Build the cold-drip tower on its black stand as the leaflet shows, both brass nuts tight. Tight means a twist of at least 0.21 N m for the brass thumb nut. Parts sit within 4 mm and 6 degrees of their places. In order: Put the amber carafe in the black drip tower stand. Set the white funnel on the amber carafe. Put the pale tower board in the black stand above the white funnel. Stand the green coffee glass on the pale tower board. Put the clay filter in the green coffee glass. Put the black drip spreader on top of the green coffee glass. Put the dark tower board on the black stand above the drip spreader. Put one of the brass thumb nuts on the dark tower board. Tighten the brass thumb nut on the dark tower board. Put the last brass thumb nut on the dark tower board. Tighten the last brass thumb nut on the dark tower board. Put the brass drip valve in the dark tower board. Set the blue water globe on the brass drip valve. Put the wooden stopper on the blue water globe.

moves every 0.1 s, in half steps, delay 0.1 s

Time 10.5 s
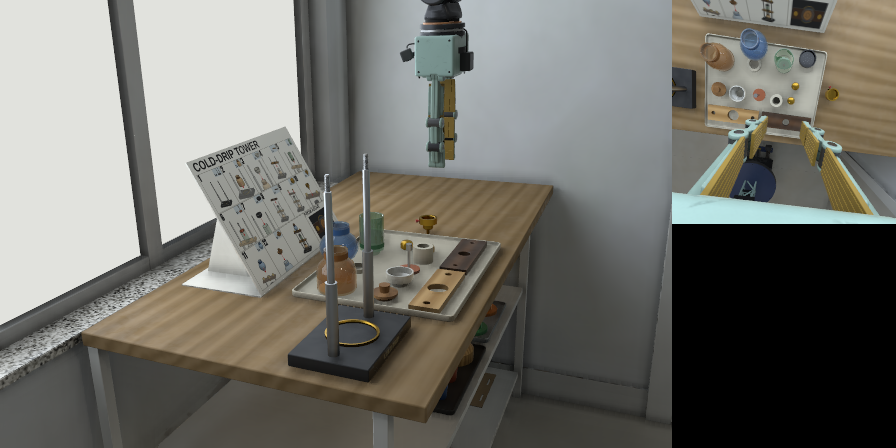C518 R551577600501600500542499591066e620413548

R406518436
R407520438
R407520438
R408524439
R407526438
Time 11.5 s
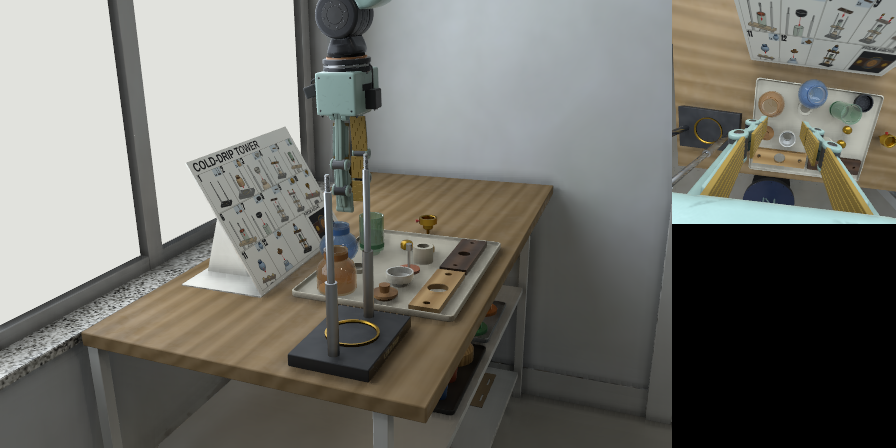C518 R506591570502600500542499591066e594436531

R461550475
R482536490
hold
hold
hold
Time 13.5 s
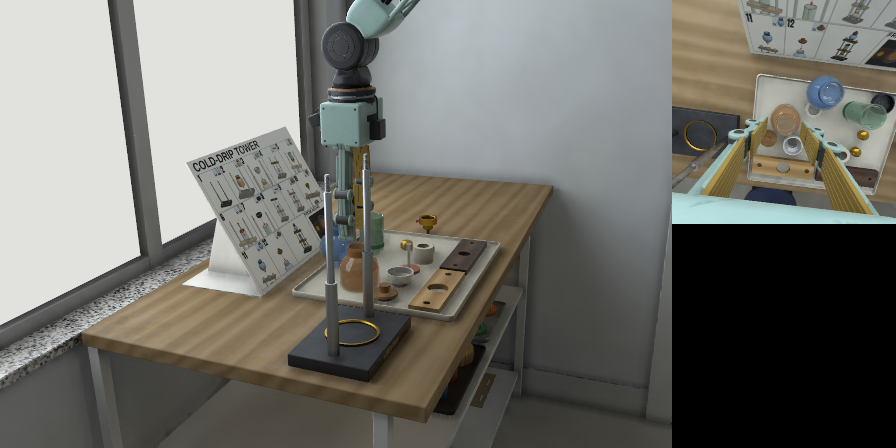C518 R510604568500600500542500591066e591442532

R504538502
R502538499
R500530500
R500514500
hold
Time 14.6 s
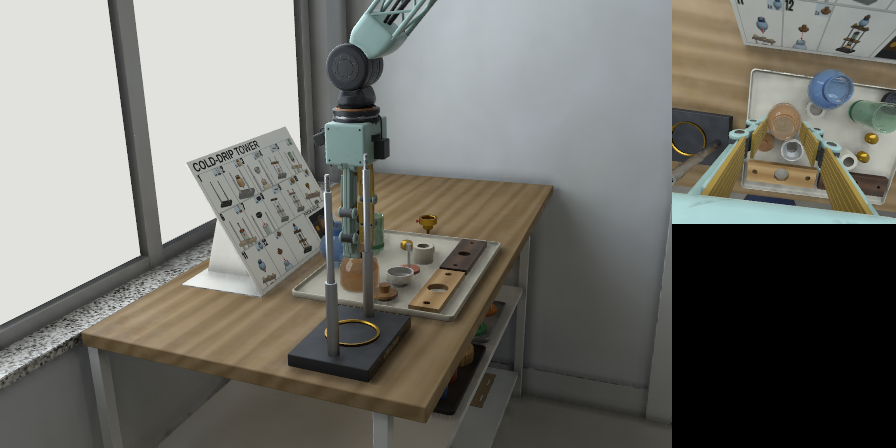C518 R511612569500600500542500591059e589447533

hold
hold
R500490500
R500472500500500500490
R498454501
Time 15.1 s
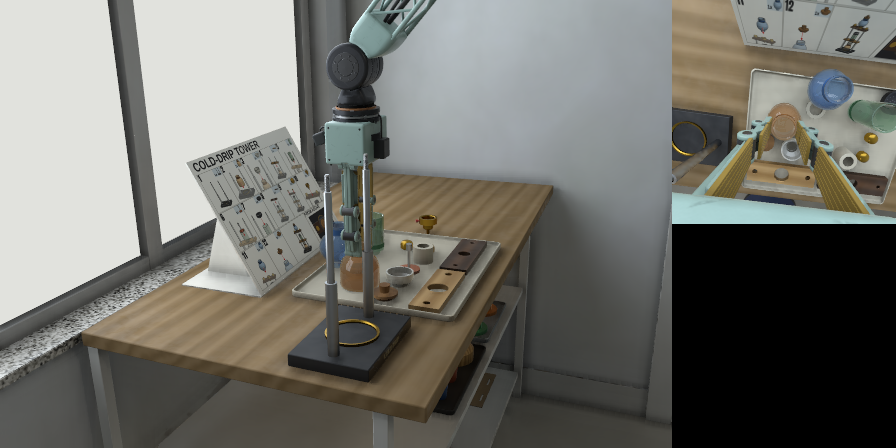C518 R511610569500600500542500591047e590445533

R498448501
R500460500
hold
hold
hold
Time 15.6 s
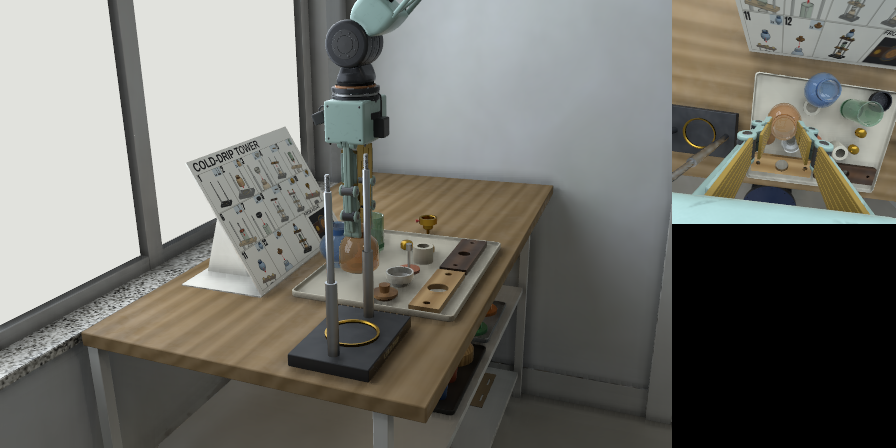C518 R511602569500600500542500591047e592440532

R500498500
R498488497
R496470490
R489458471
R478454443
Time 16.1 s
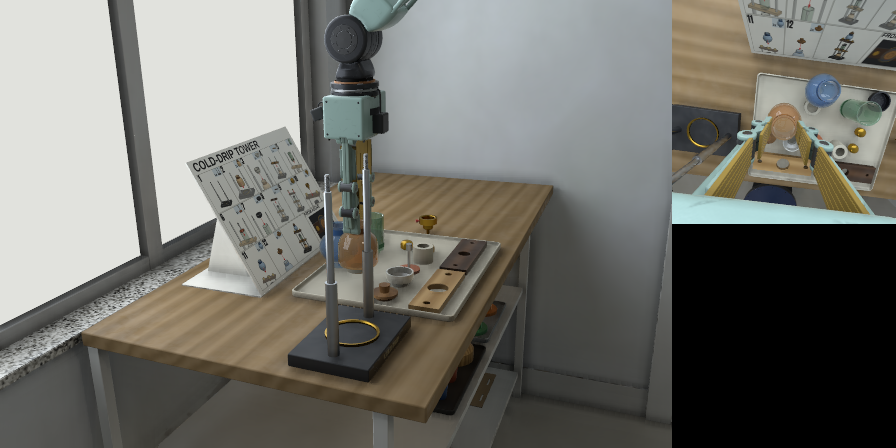C518 R509597566499600500542501591047e593437530

R468466419
R463476403
R462490397
R461500395
R462502394
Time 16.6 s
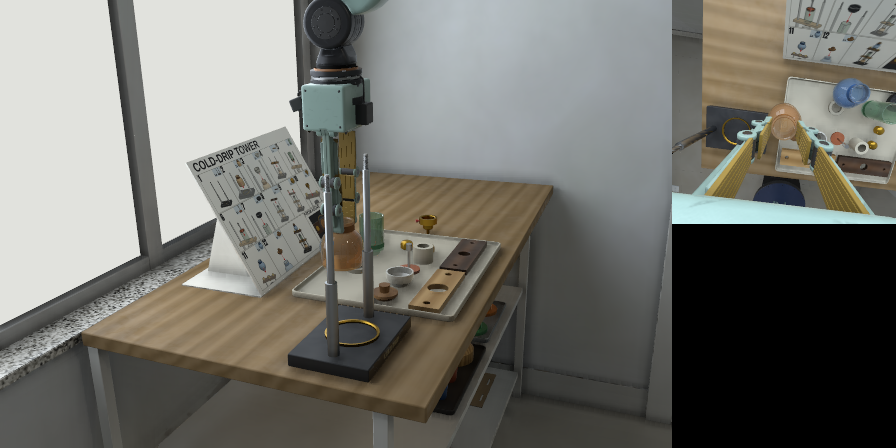C518 R501592545500600501542499591047e589434517

R466504392
R473502392
R484502395
R505502410498500501500
R531504429
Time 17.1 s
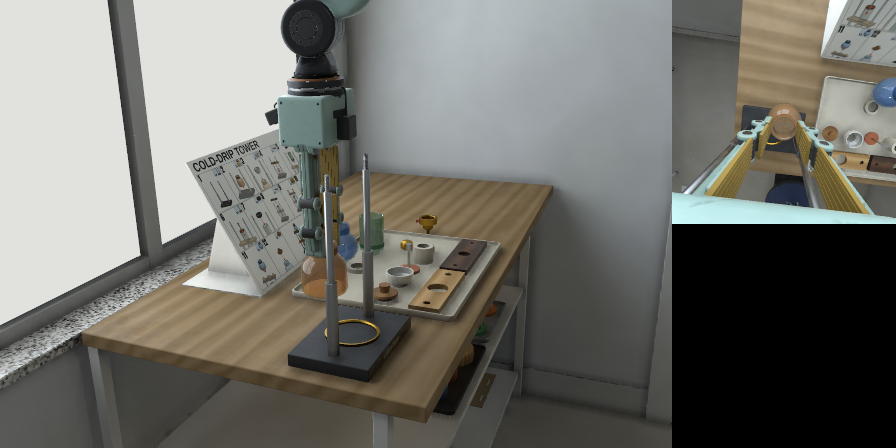C518 R495593515500600501542499591047e584434497

R549514453
R551532468
R541548482
R524554492
R508538497
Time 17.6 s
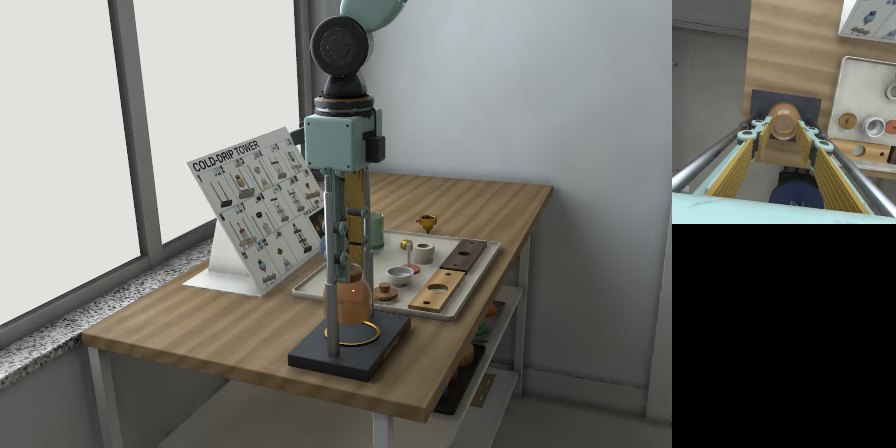C518 R505602507500600500542500591047e585431493

R502518499
hold
hold
hold
R501506502
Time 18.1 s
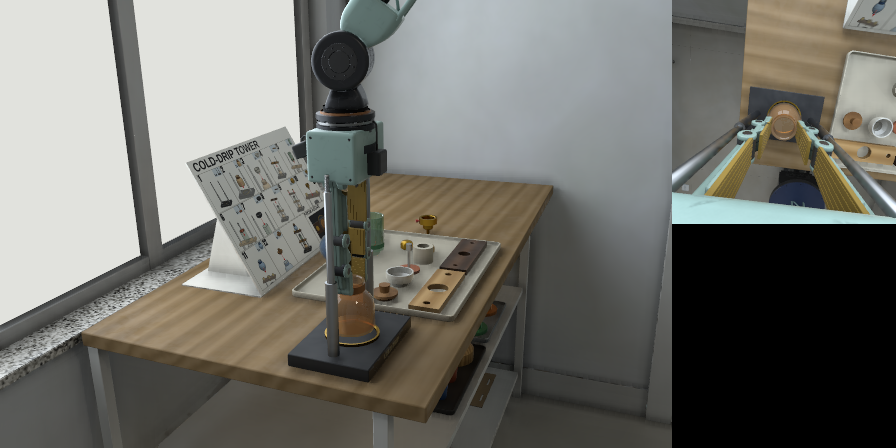C518 R505605507500600500542500591047e584433494

R503514501
R502518499
R500516500
R500510500
R500504500
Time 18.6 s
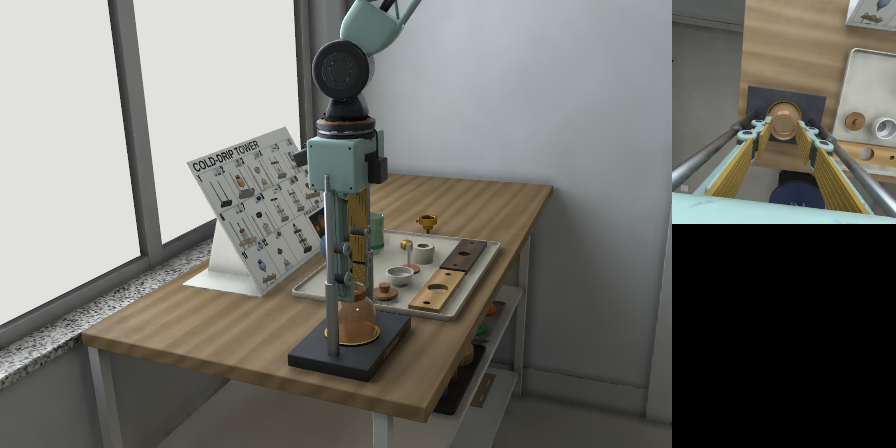C518 R505608507500600500542500591047e583435494

hold
hold
R500502500500500500517
hold
hold
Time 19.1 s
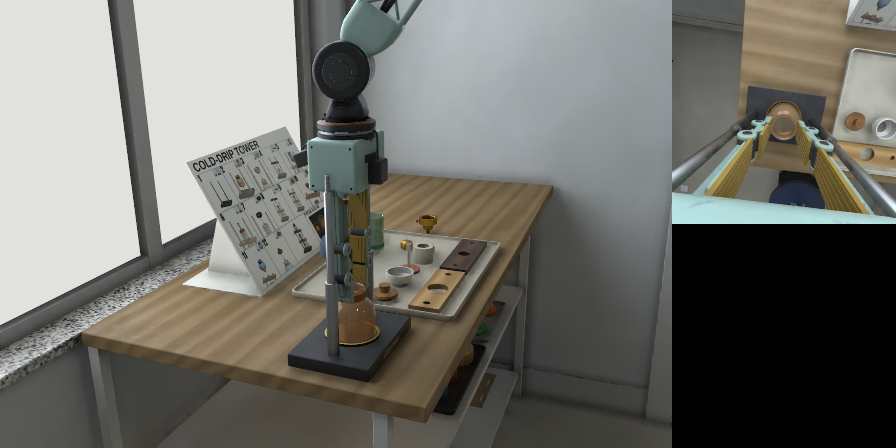C518 R505608507500600500542500591053e583435494

hold
hold
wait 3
R500480500
R498456501
R487434506
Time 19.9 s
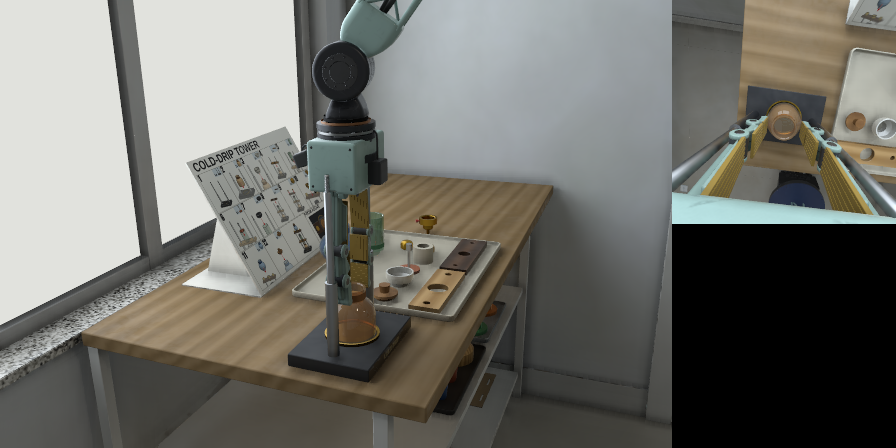C518 R505606507500600500542500591064e584433494

R471432514
R447448524
R432468535
R438492548
R461500562
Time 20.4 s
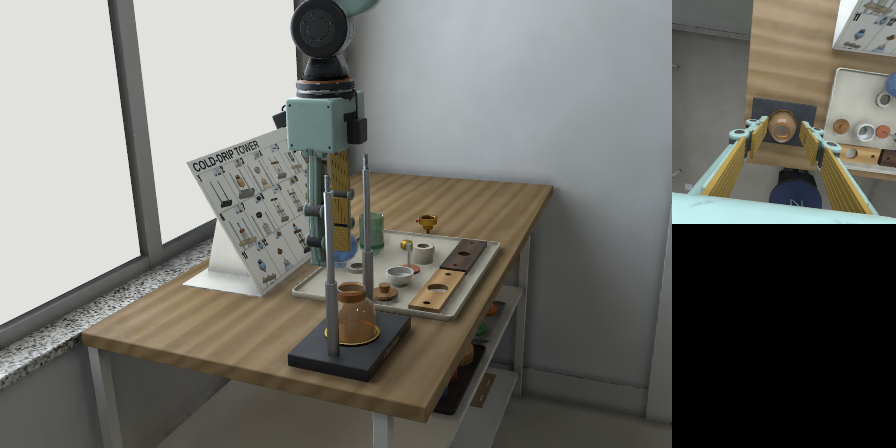C518 R494593513501600500542500591064e583435497

R501502577
R531504591500498504500
R555504595500486504500
R565502594501474502500
R574504588500468500500
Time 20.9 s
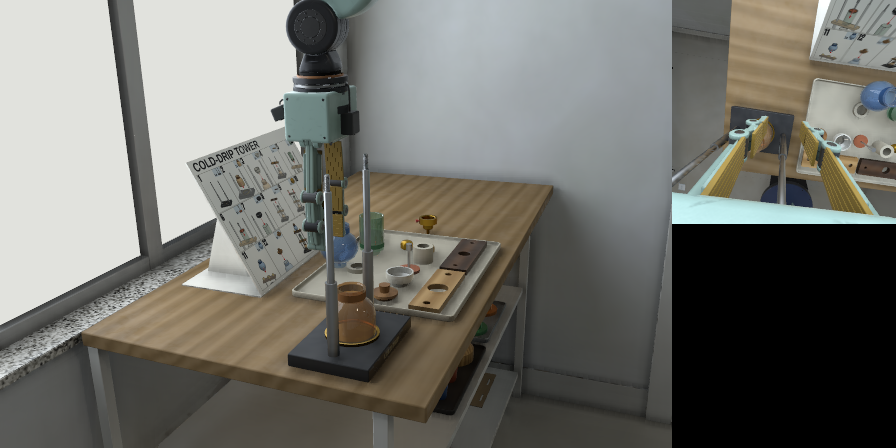C518 R499593534500600500536501593064e588433511

R577506586502466499500
R579510585502466499500
R578520583502466499500
R574534581501466497500
R567550574501468497500
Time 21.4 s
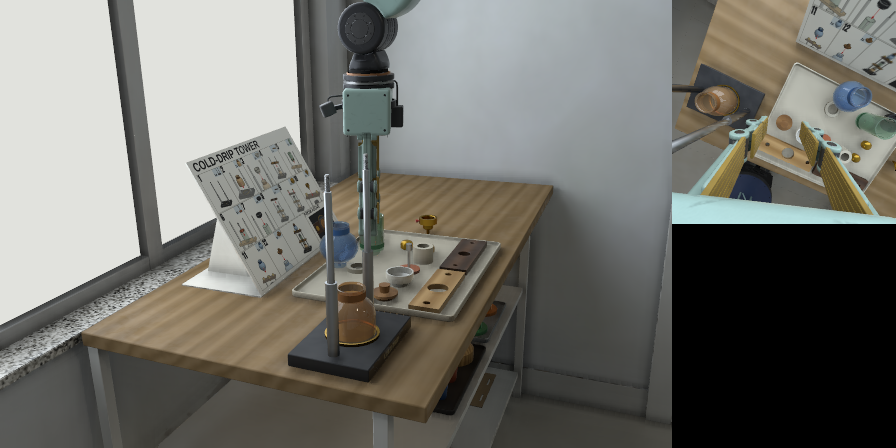C518 R519597556499600499505501600064e597428526

R556570559502468496500
R542582545503470498500
R524576523502476499500
R509556511502484499500
R502530503
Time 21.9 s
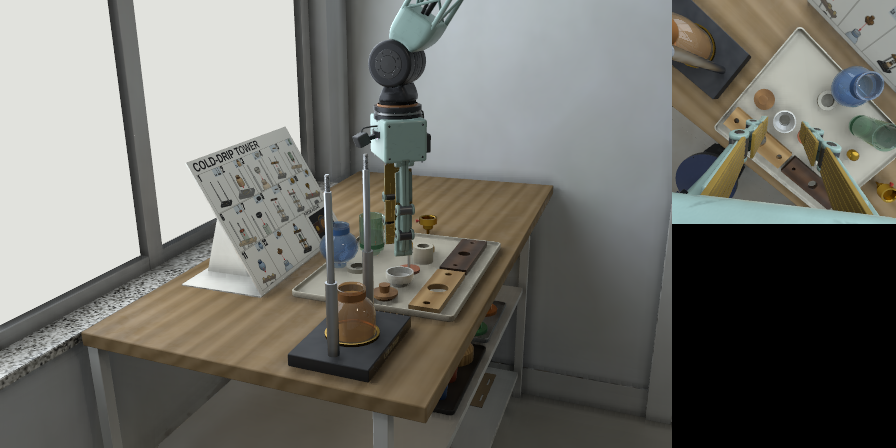C518 R530614568500600499480501598064e595438536

hold
R500500500
hold
hold
hold
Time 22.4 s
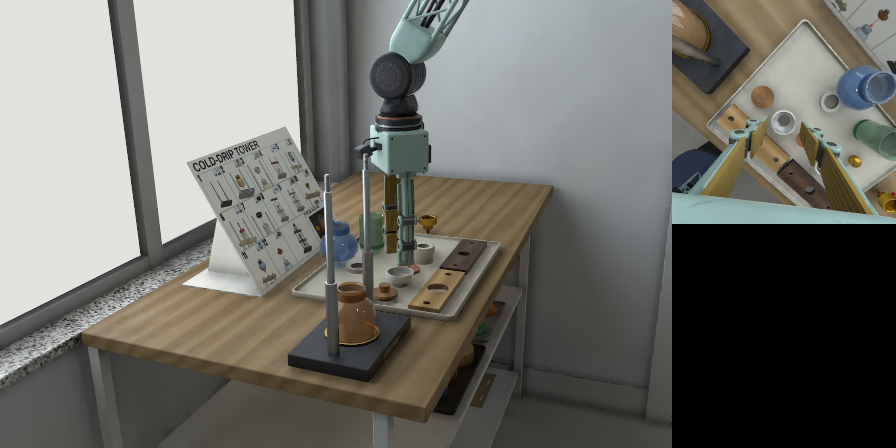C518 R530617568500600500478500598064e595439536

R502520499500500500508
R502540499
R502548499
R500536500
R500520500501500502500
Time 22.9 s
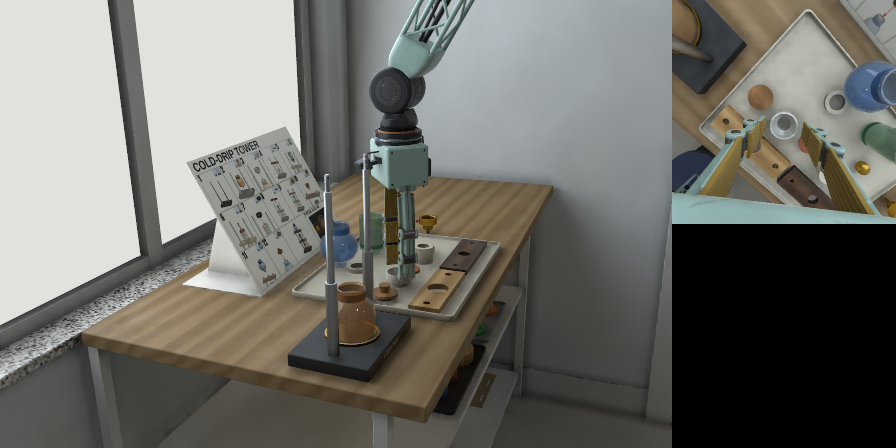C518 R531624568501600499478501598072e593443537

hold
hold
hold
R500500500500500500476
R500500500
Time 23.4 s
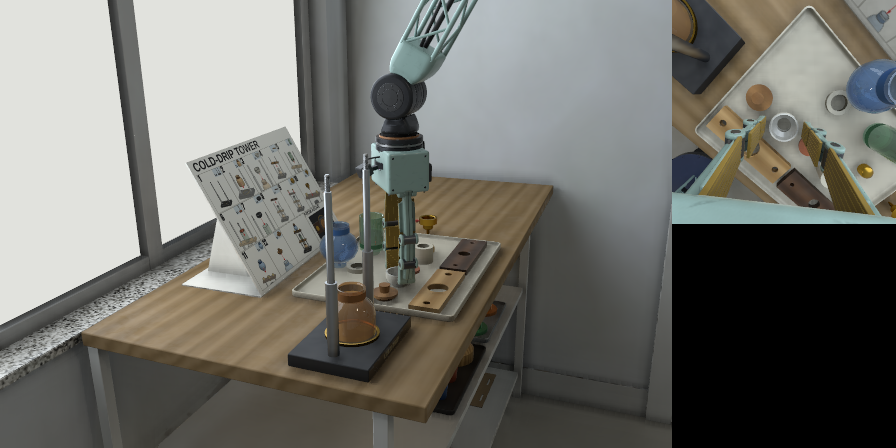C518 R531626568500600500478500598072e592445537

hold
hold
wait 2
R500498500500500500491
R500482500
R500462500
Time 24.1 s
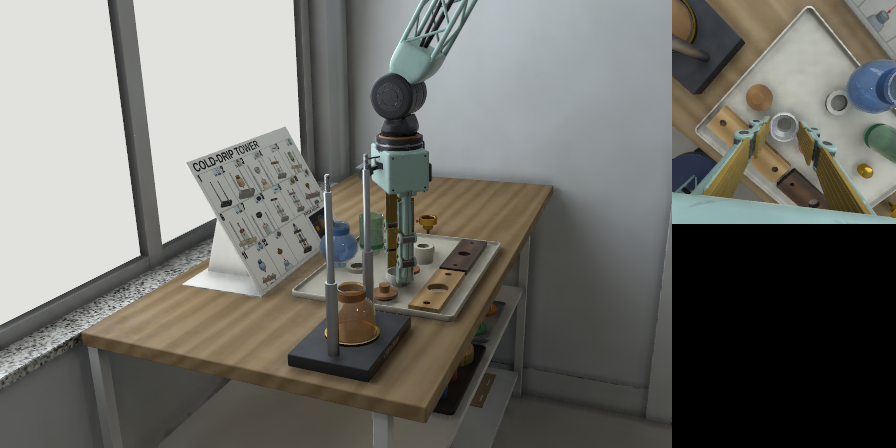C518 R531625568500600500478500598054e592444537

R500450500
R500454500
R500472500
R500490500
hold
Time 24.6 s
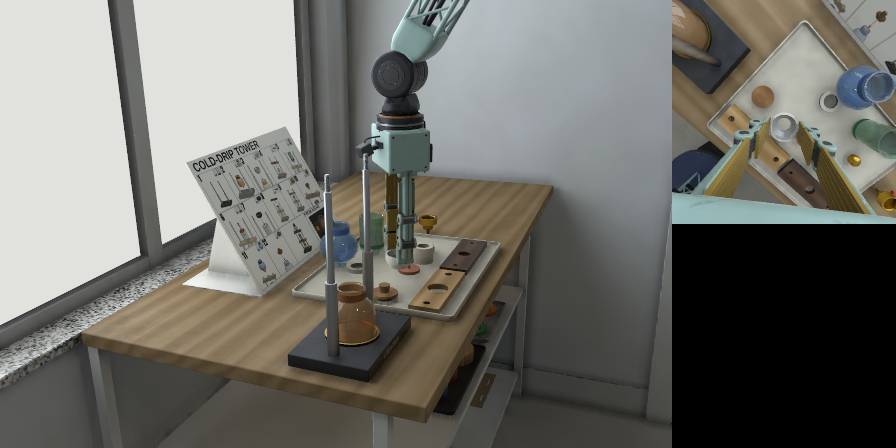C518 R531615568500600500478500598054e595437536

hold
R499478498500506500500
R494456494500512500500
R484428482500520500500
R470420467500526500500
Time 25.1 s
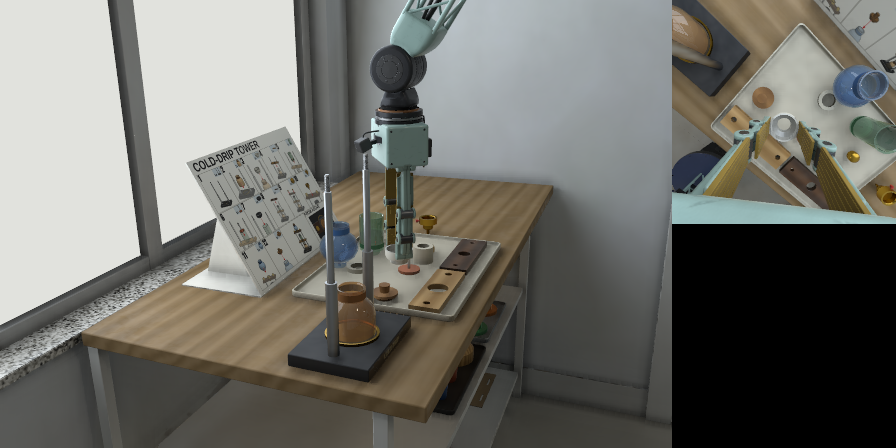C518 R530610567499600500484500599054e597432533

R450426446499530498500
R436442431499532498500
R426464423499532498500
R423478418500532500500
R421490415500532500500
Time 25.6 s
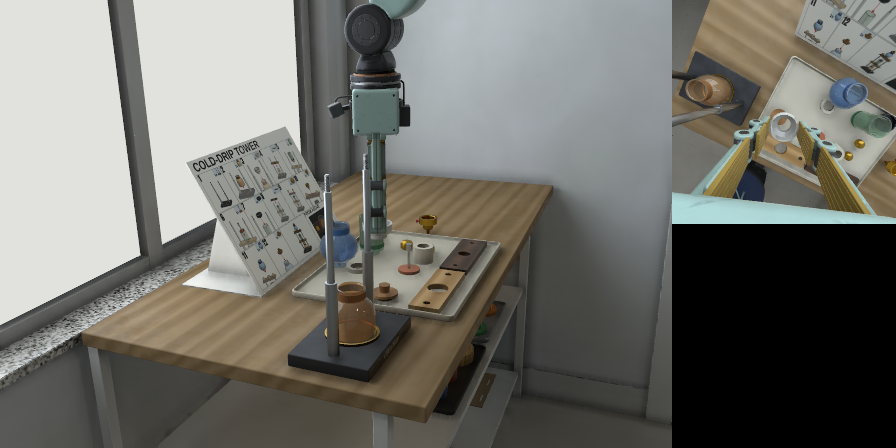C518 R515594552501600500512500599054e593428519

R420496413498532501500
R424500413499532503500
R428502411499530503500
R437502407499520503500
R454502406499510503500
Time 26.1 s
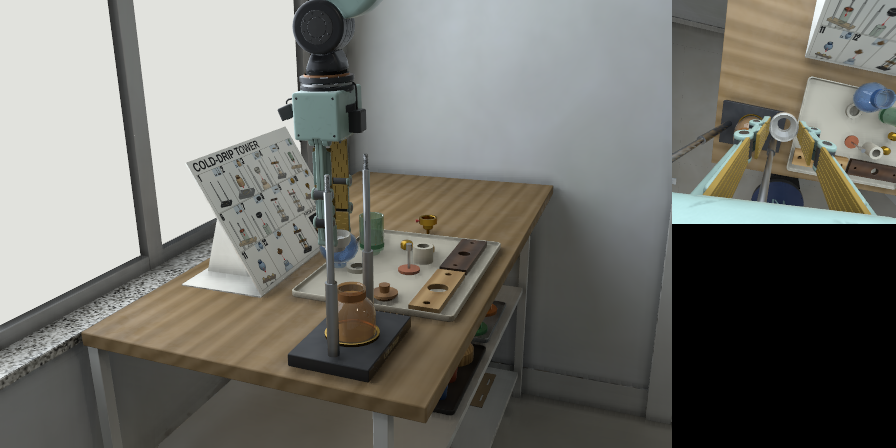C518 R495593529502600501539499592054e584437504

R483500416
R516500431
R552504447
R572506457
R564518470
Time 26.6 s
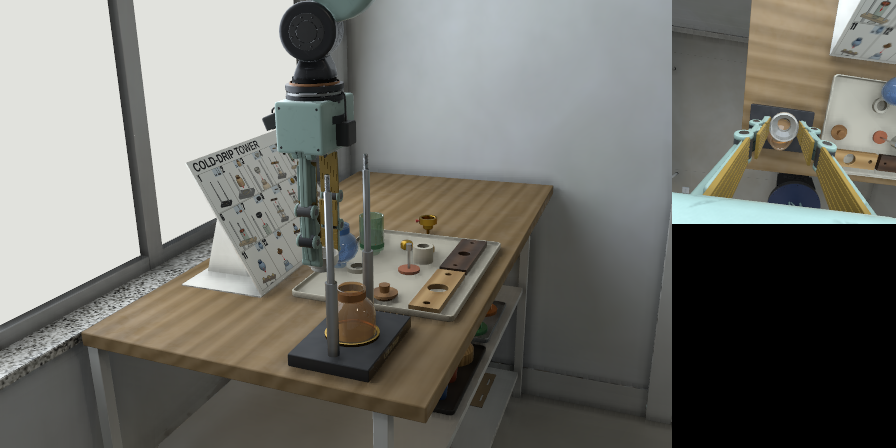C518 R495594511500600501542499591054e584433495

R542524484
R519520493
R506508499498500497500
hold
hold
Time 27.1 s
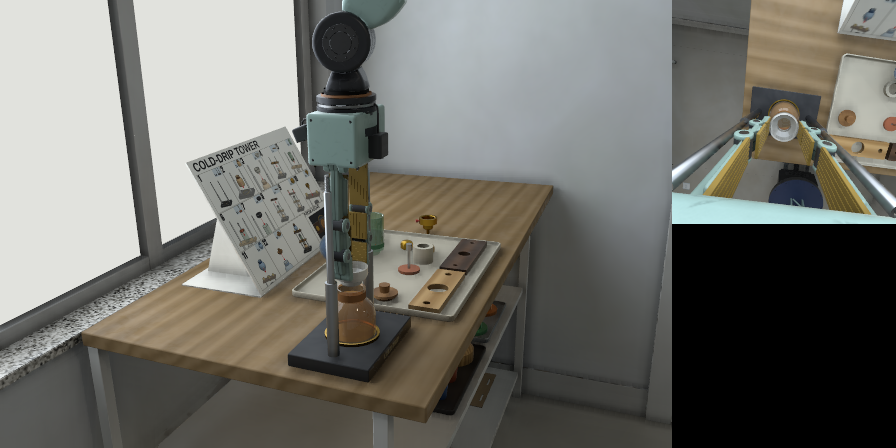C518 R505598507500600500542500591054e586429493

hold
hold
R500510500
R500520500
R500526500
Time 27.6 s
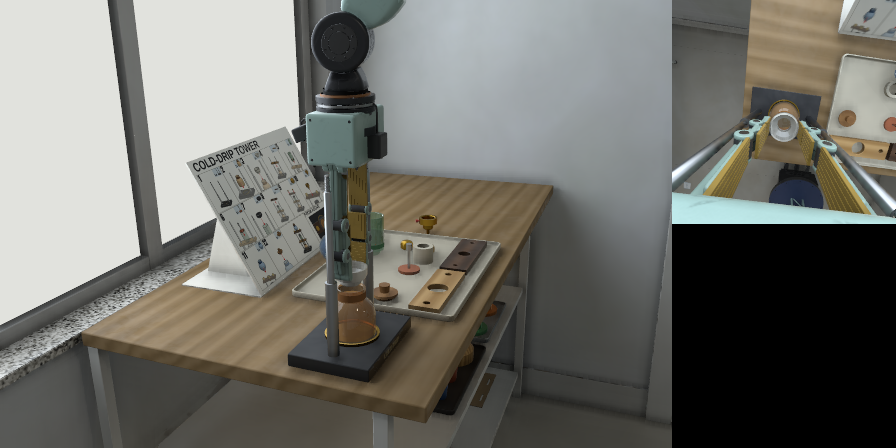C518 R505598507500600500542500591054e586429493

R500522500
R500512500
hold
hold
R500502500500500500515
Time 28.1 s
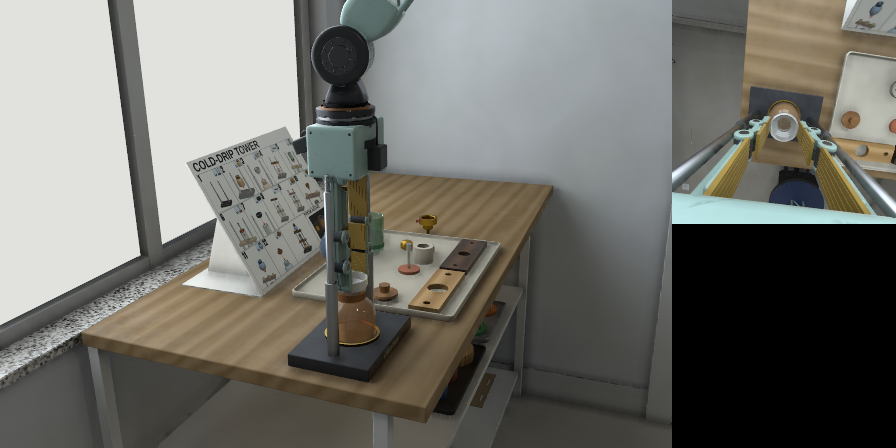C518 R505603507500600500542500591054e585432494

R502502499500500500510
hold
hold
hold
hold
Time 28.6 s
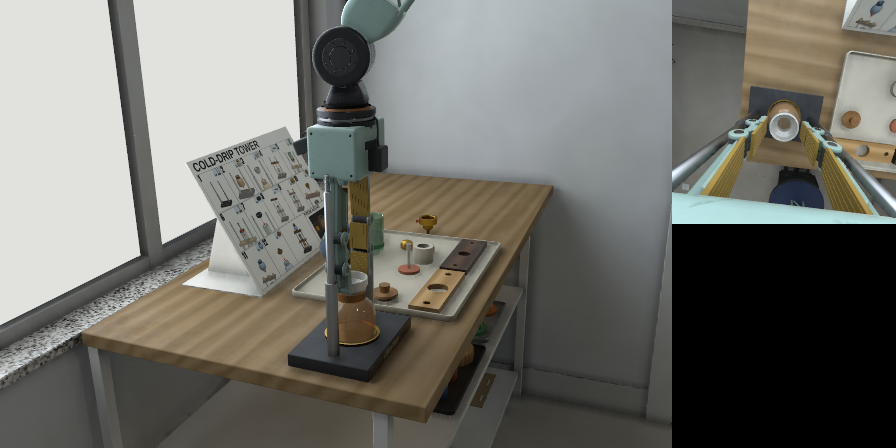C518 R505603507500600500542500591064e585432493

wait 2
R500480500
R506464499
R528458488
R552472477
R577482464
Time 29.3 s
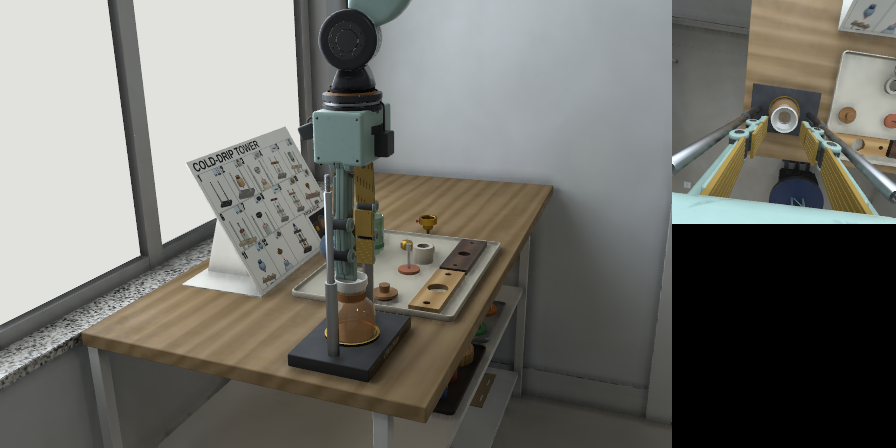C518 R509597505500600500542500591064e587427493

R592490462
R593500475
R584506495
R567510517500490496500
R551512532500478496500
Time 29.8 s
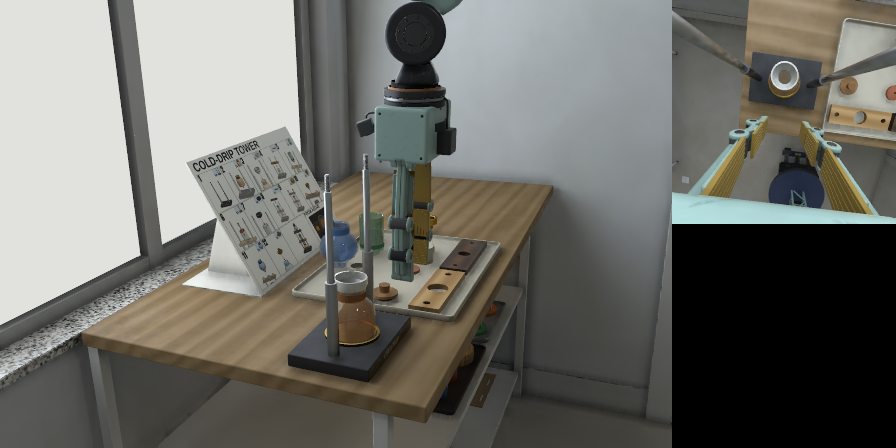C518 R532596500498600501539500592064e597412490

R536514543500470496500
R528514549498466497500
R522512547498462497500
R519514549501462497500
R516514552502462499500
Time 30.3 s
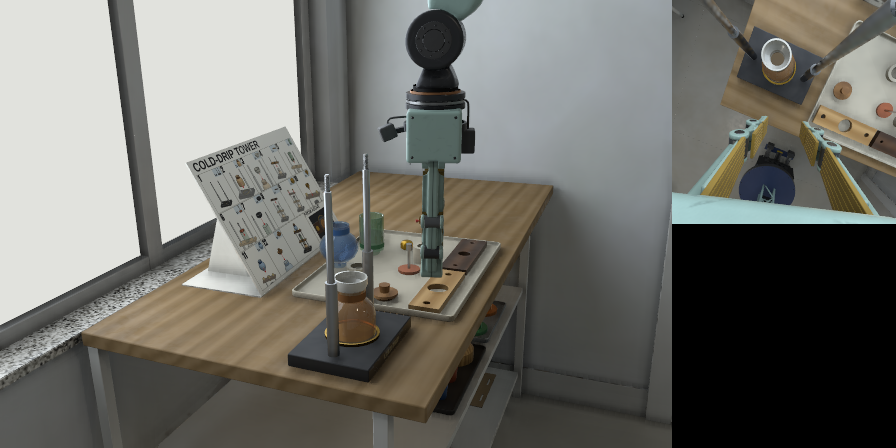C518 R539599511499600499512501599064e598412497

R514512553502462499500
R512512554502462499500
R511512552502462499500
R509512553500462500500
R508512551501462502500
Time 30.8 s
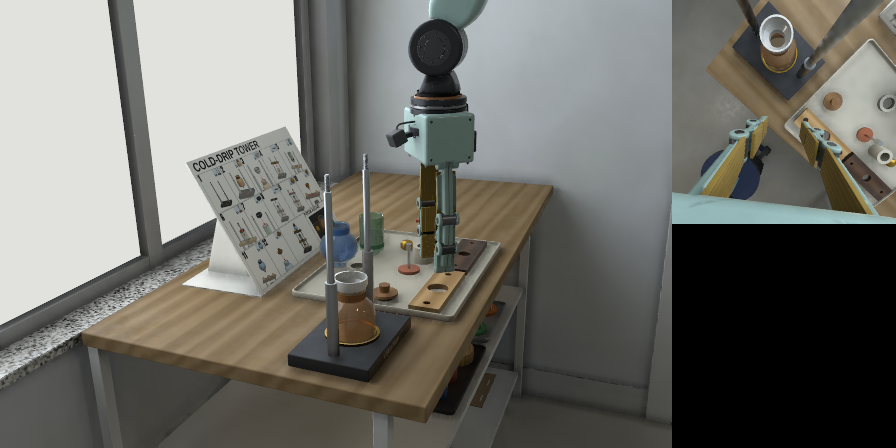C518 R543603526500600499474501597064e599415509

R508514551503464501500
R508516551503464501500
R509518553502462499500
R509518553500462500500
R508518551501462502500
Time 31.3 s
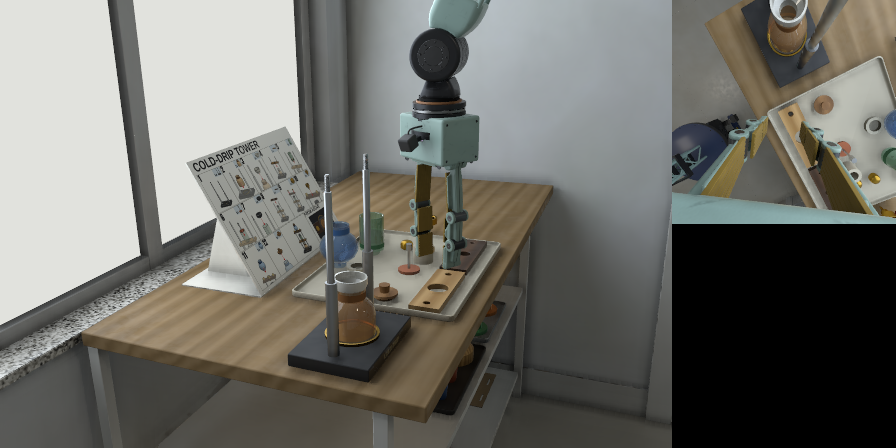C518 R545607539500600499443501582064e599419519

R507520550503464501500
R508524547503464501500
R507528545503462501500
R509532544501462502500
R507536538501464502500
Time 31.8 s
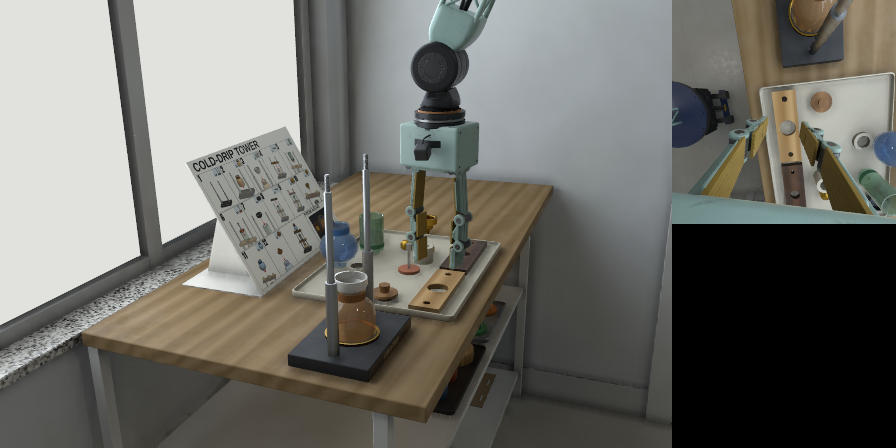C518 R547613551500600499418500558064e599425528

R505542527502468499500
R503538517503476501500
R501524506503486501500
R502508503
hold
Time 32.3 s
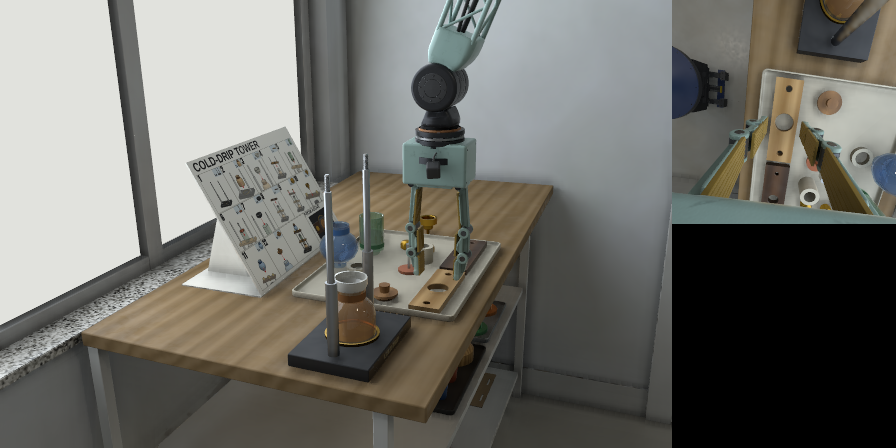C518 R548621556500600500409500541064e597431532

hold
R500520500500502500509
R500538500
R500546500
R502536499
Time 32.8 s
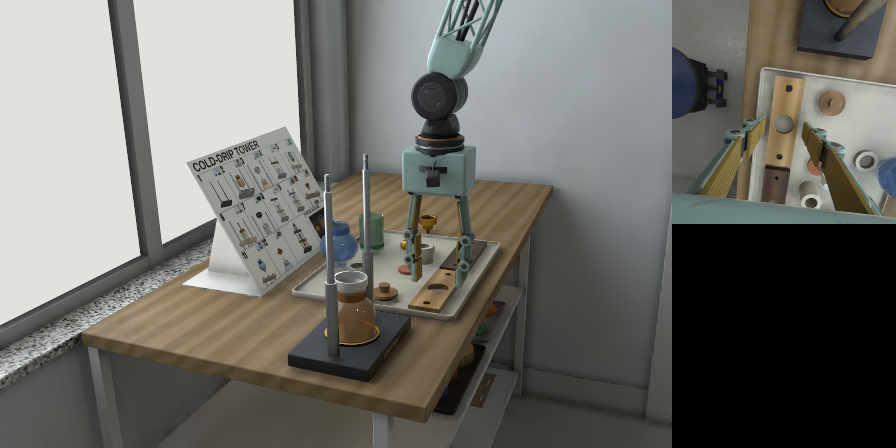C518 R548626556501600500409501542073e595434533

R500520500
R500508500
hold
hold
R500500500500500500477
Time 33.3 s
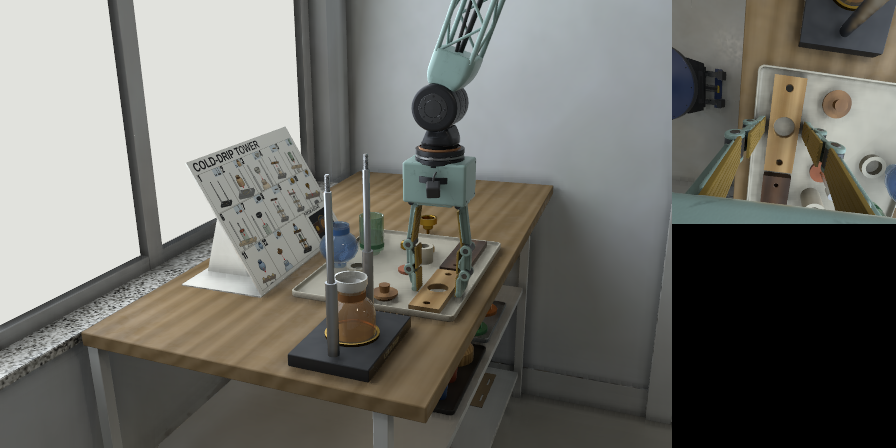C518 R548629556500600500409500542073e594438534

hold
hold
hold
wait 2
R500498500
R500482500
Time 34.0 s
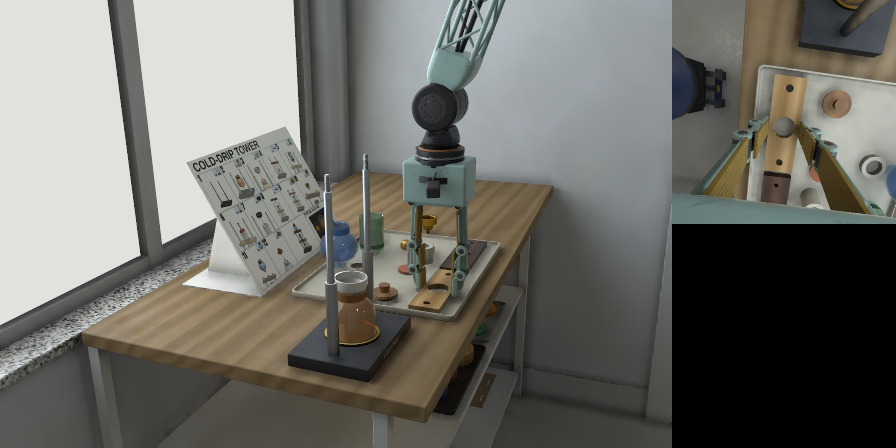C518 R548629556500600500409500542057e594438534

R500462500500500500490
R500450500
R500452500
R500472500
hold
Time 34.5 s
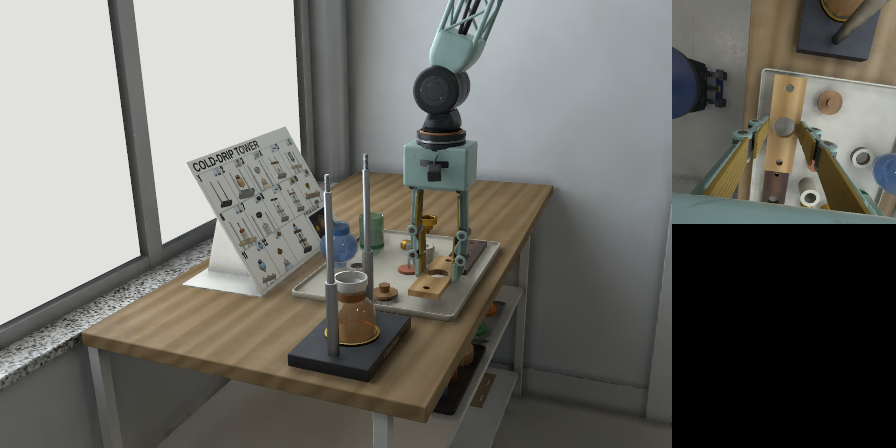C518 R548620556500600500409500542057e597430532

hold
hold
hold
hold
R499482491
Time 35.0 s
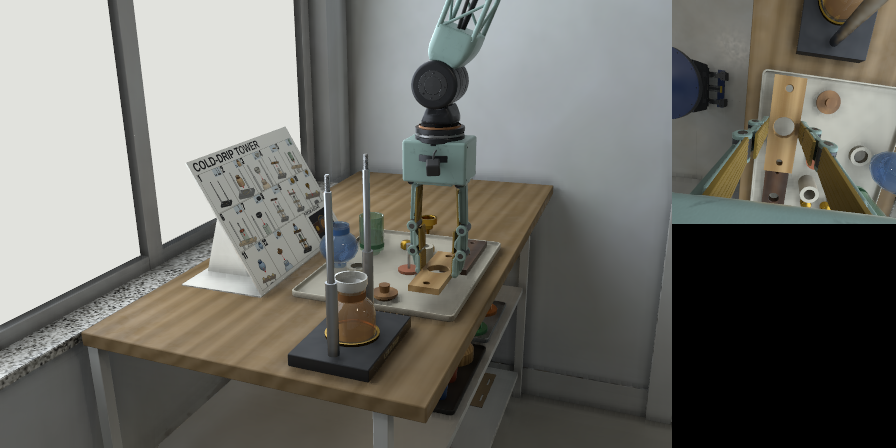C518 R548620556500600500409500542057e597430532

R495460480
R492432468
R489416460
R488404454
R487402449
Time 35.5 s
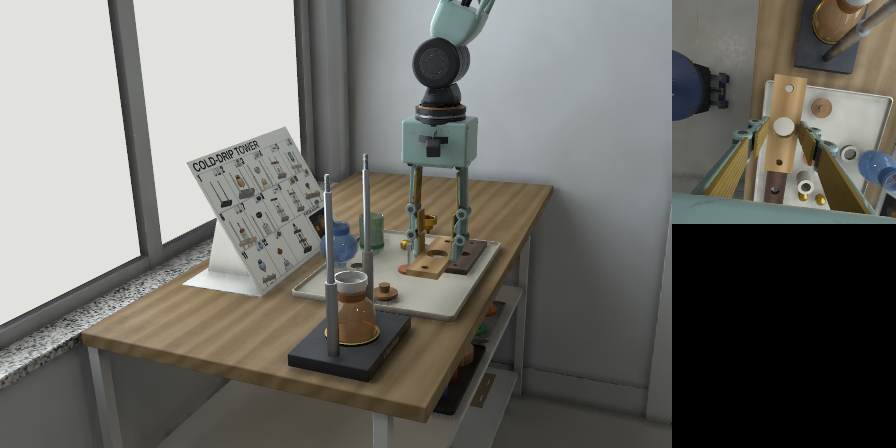C518 R546605548499600501409499542057e603417523

R487402449
R485400450
R484398451
R480400449
R477402448
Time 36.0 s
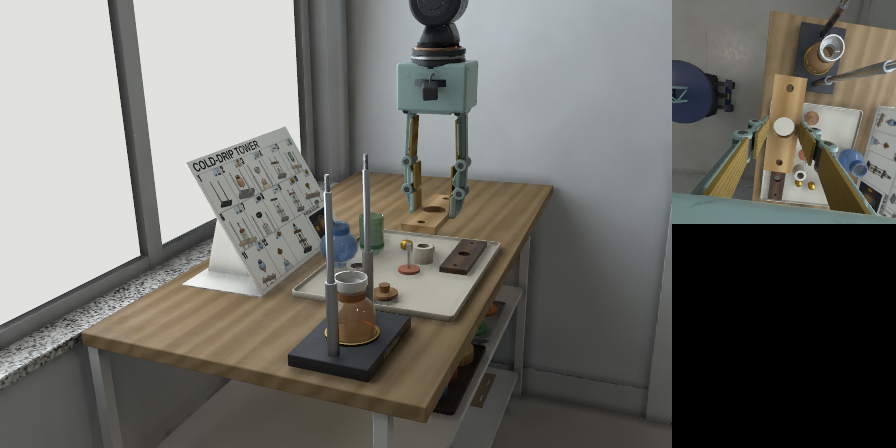C518 R543579536499600501409499542057e612400509

R474406448
R469406446
R461410444
R451418444
R437428445
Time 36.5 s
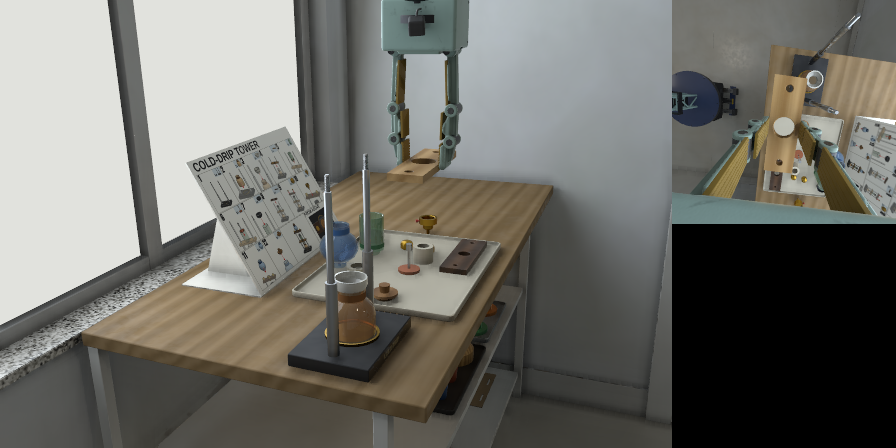C518 R535555522500600501409500542057e619390498

R423452449
R410476454
R402498460
R407510464
R430522475
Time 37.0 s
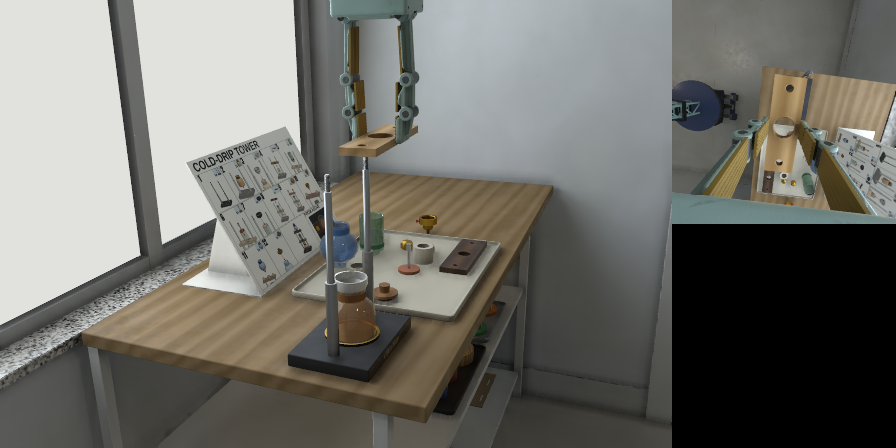C518 R514546510502600500409502542057e608399491

R454528484
R479518492
R492506498
hold
hold
